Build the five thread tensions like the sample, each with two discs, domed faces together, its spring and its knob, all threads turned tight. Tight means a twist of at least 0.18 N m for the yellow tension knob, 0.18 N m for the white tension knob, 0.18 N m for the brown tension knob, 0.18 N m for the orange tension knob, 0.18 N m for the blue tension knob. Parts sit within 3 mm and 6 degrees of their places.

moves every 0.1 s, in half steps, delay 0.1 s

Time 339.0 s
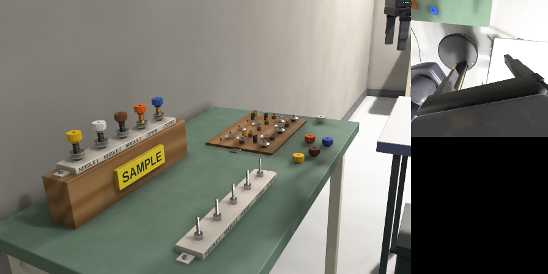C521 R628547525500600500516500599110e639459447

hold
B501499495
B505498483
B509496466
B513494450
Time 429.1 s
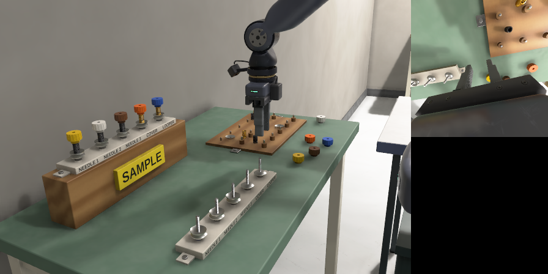C521 R533589483500600499542500591035e588471460

R541510602501490501500
R541510602501490499500
R539510601501490499500
R539510601501490499500
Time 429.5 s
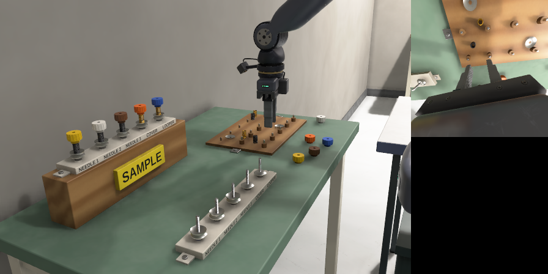C521 R541591505500600499535501594035e591473471

R541512602501490501500
R538514594501492501500
R533516578501492499500
R522518555501492499500
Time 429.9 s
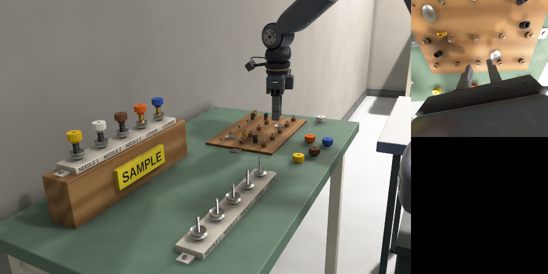C521 R549594527500600499529501596035e593477483

R512516534
R506510514
hold
R501500499
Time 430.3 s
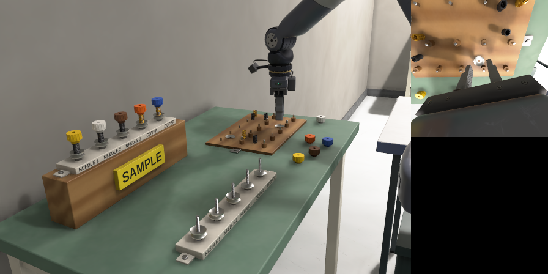C521 R552598535500600500525500597035e593481488

hold
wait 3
R501498496
hold
hold
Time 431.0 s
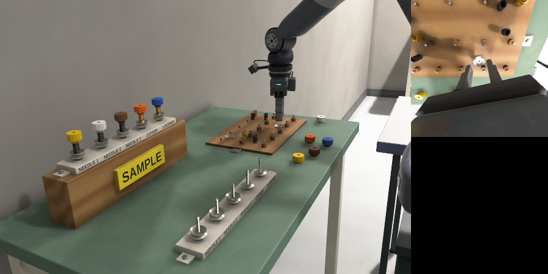C521 R552598535500600500525500597035e593481488

hold
R500522500
R500542500
R501538499500498500500
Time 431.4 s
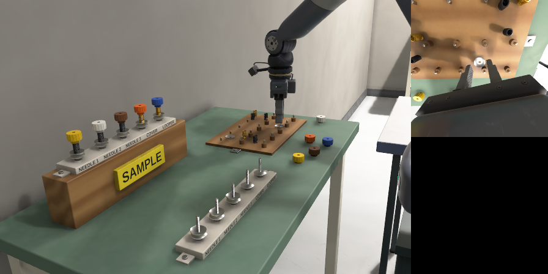C521 R552601535501600500525500597035e592482489

R501520499
hold
hold
R500502500500500500483
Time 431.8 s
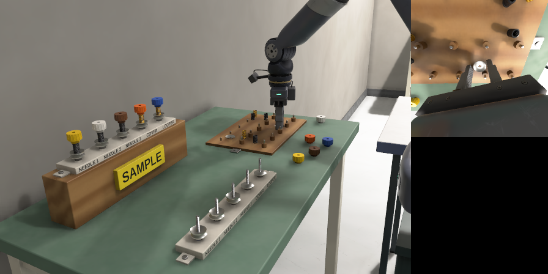C521 R552605535500600500524500597035e590484491

hold
R501502501
hold
hold
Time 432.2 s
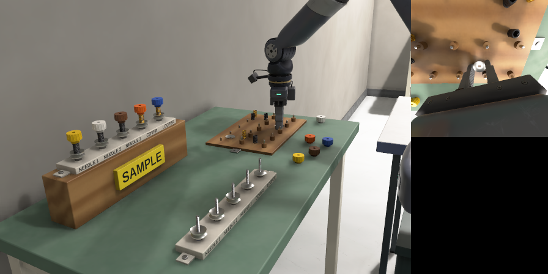C521 R552605535500600500524500597027e590485491

hold
R503492500
R500480497
R495458482
R489444462
R480448437
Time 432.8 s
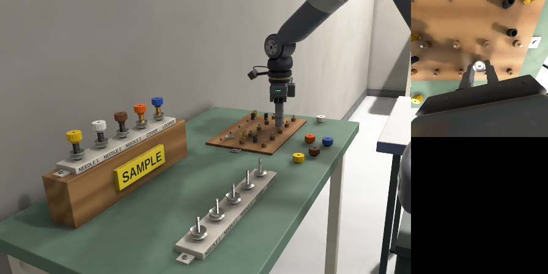C521 R551600533500600500524500597027e591482488

R473464416
R470480405
R468490403
R467494402
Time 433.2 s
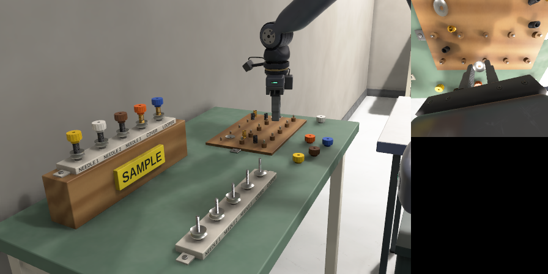C521 R546592517501600500524500597027e592475477

R467494402
R468494400
R468494403
R467494402
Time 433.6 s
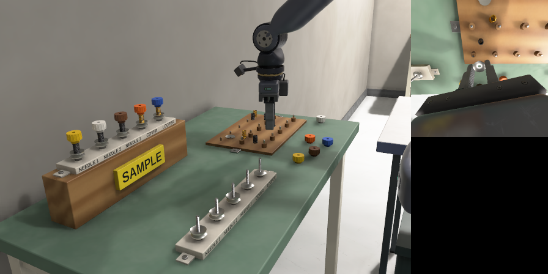C521 R539591495501600500524499597027e590472466

R467492402
R468492403499500501500
R467494402
R468494400
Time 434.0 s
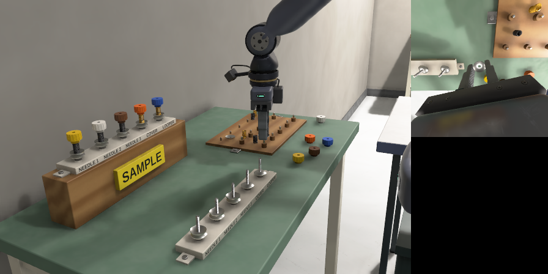C521 R531590474501600500524499597027e587470456

R468494403
R468494403
R468496406
R471498414
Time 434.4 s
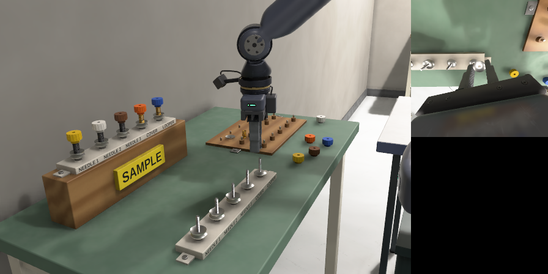C521 R524589453501600500524499597027e584471446

R477502426
R483508448
R491512469
R495508487
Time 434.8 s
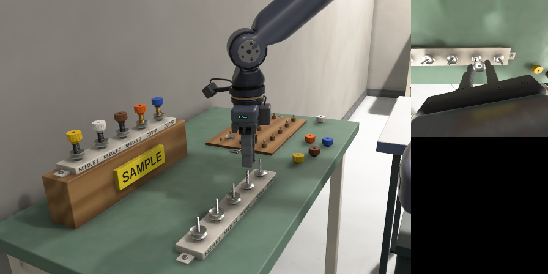C521 R519590437501600500524499597027e581473439

hold
hold
hold
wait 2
R504498504
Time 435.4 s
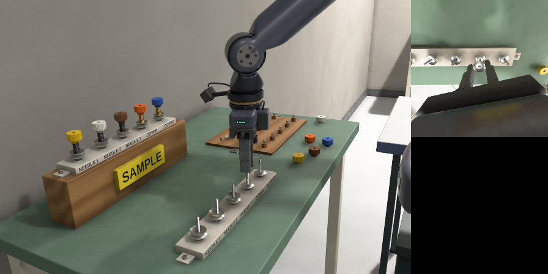C521 R518591435500600500524500597027e579474438

hold
hold
hold
R501502501
R501506501
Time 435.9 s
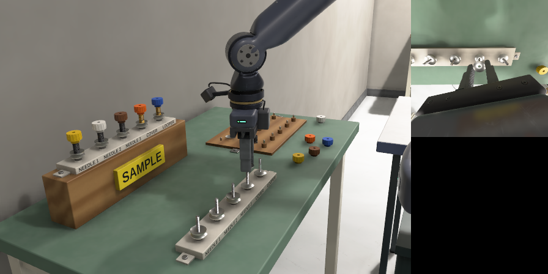C521 R518591436500600500524500597027e580474439

R501508501
R501510501
hold
hold
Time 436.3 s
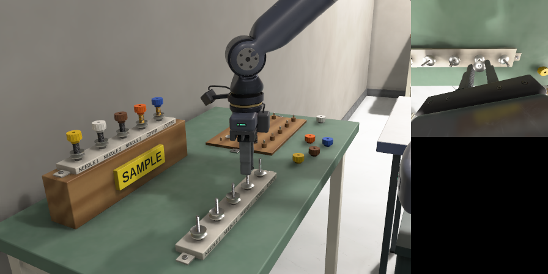C521 R518593436501600500524500597027e578475439

hold
R503522500
R503542500
R501538501
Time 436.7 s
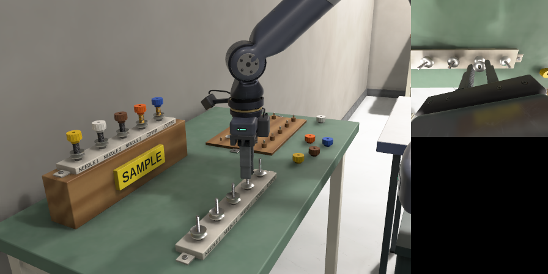C521 R518596436501600500524500597027e577476439

R501518501
hold
R503500500500500500510
R501500501500500500508
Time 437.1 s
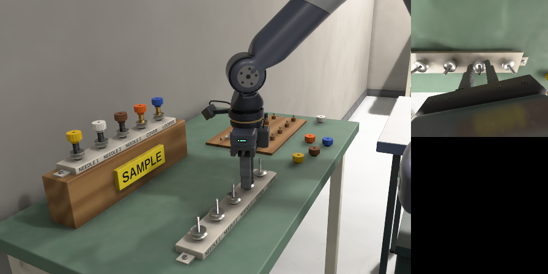C521 R518600436500600500524500597028e574478438

R501498501
hold
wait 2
R501482501
R503462503
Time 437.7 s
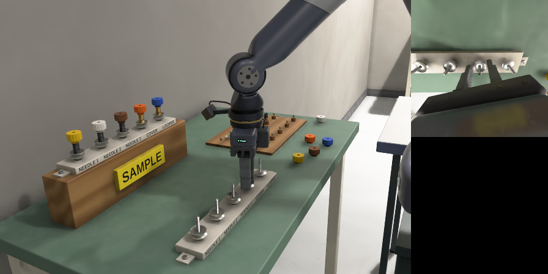C521 R518600436501600500524500597035e574478438

R502440513499490501500
R501430528500480500500
R499442559500476500500
R499466588500476500500
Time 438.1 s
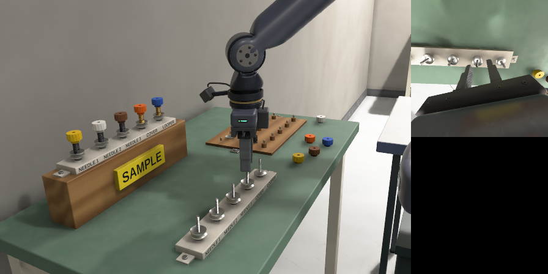C521 R518589438500600500517500598035e581473440

R498490603500476500500
R497506605500476500500
R497514605501476499500
R497514605503476500500
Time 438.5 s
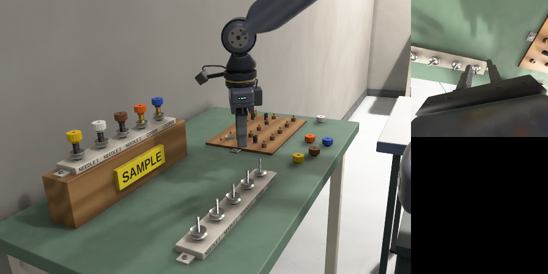C521 R517586459500600499499501600035e582473449

R497514605501476501500
R497514605500476500500
R497516605500476500500
R495516603501476501500
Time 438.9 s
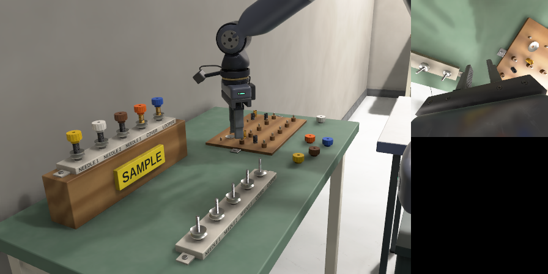C521 R516589481500600499481501598035e578478460

R497516605503476500500
R498516603503476500500
R498518592500476500500
R498518578500476500500
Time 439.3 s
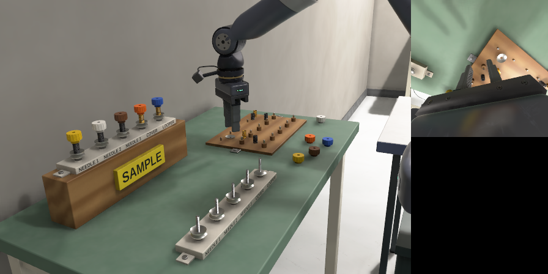C521 R514593504500600500464500593035e575485472

R498518554501482501500
R501518534501488501500
R502510513
R502502504
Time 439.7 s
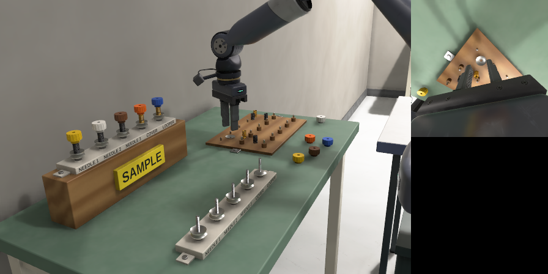C521 R514597516500600500451500587035e573491479

hold
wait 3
R501498496
hold
hold
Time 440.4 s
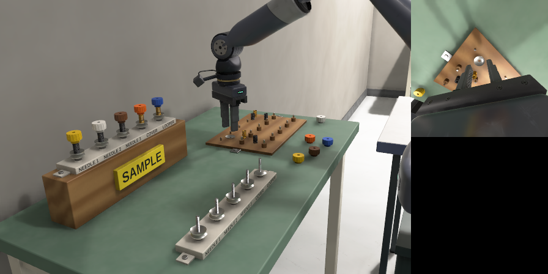C521 R514598517500600500451500587035e573491479

hold
R503522500
R501542501
R501538501
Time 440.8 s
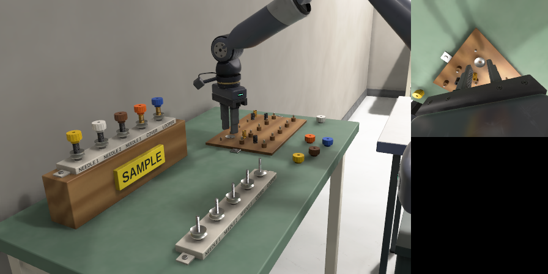C521 R514601516500600500451500587035e572492480

R501518501
R503506500
hold
R501502499500498500483
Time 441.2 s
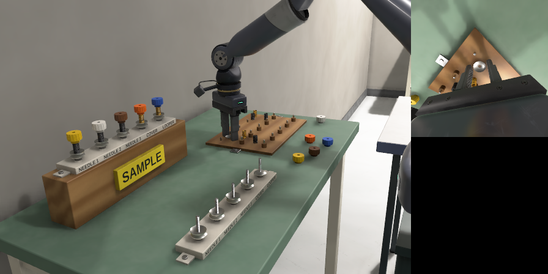C521 R513605517500600500451500587035e571495481

hold
hold
hold
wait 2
R501492501
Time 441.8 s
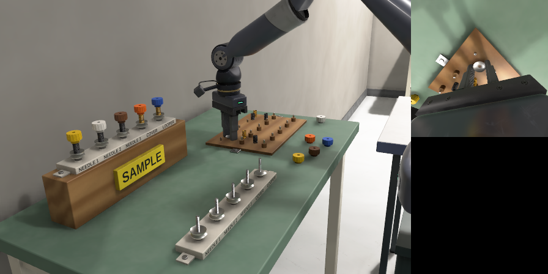C521 R513605517500600500450500587027e571495481

R503482497500502500500
R508462472500512500500
R513450443500520500500
R516456416500524500500
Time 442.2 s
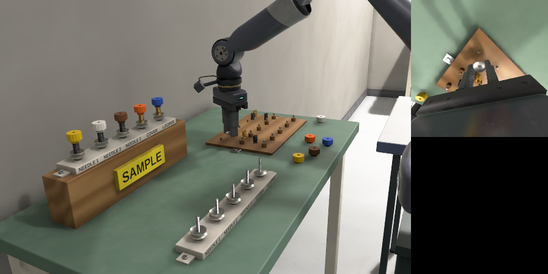C521 R514600513500600500455500589027e572492479

R519470399500526500500
R522480391500526500500
R523482389500524500500
R523484392499524499500
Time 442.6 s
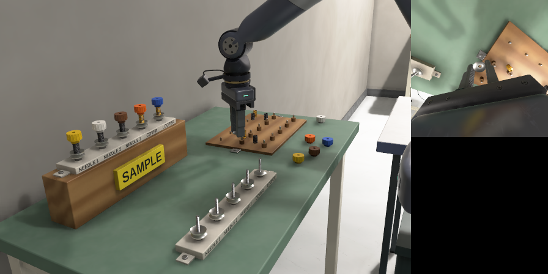C521 R518594491500600501473499596027e577481467

R523484392497526500500
R522484391499526501500
R522484393500524500500
R520490401499524499500
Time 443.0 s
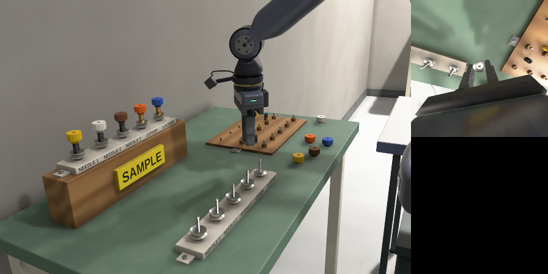C521 R523590468500600501492499600027e582474455

R518496412497524500500
R514504436499520501500
R510508460499514501500
R505506483
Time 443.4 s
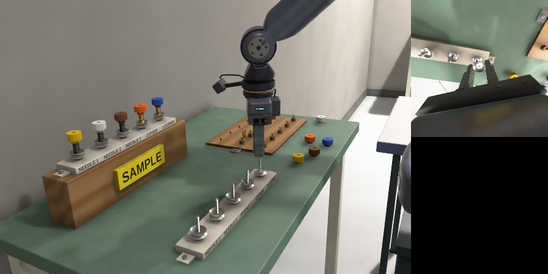C521 R526590451500600501508499600027e585470446

hold
hold
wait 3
R500500503
hold
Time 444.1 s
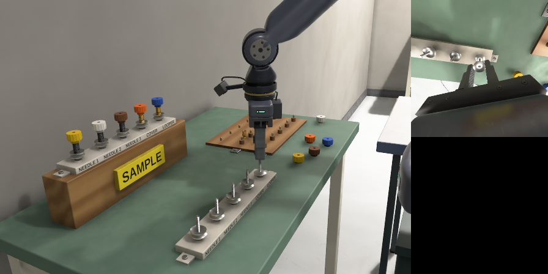C521 R526591450500600500509500600027e585471445

hold
hold
R503502500
R503504500
R501508501
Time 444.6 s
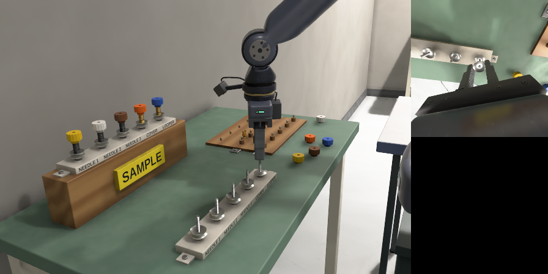C521 R526591450500600500509500600027e584471445

R501510501
hold
hold
hold
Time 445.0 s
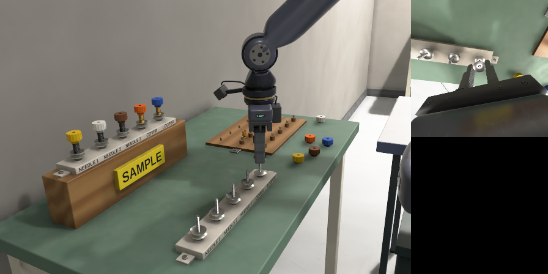C521 R526593450500600500509500600027e583472445

R501522501
R501544501
R503538500
R503518500
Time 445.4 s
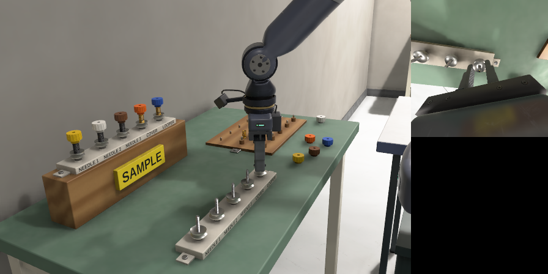C521 R526599450500600500509500600027e580474446

R501504501
R501500501500500500510
R501500501500500500508
hold
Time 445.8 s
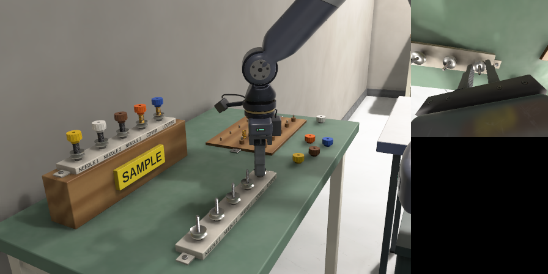C521 R526600450500600500509500600034e579475446

hold
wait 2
R503480500
R503460503
R502442513500502500500
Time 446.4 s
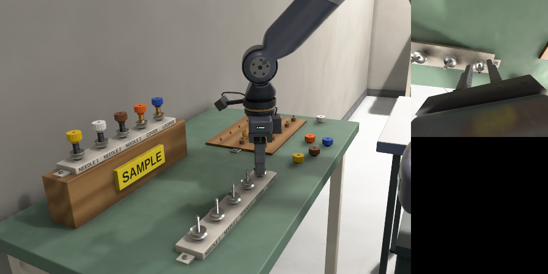C521 R526598450500600500509500600035e579474446

R505434527500504500500
R507444556500504500500
R509468583500504500487
R509492597
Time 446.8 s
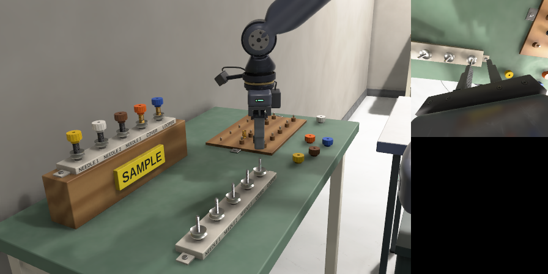C521 R527586458500600500511500599035e587469448

R509510597501504499500
R509518600501504499500
R509518600500504500500
R509520600
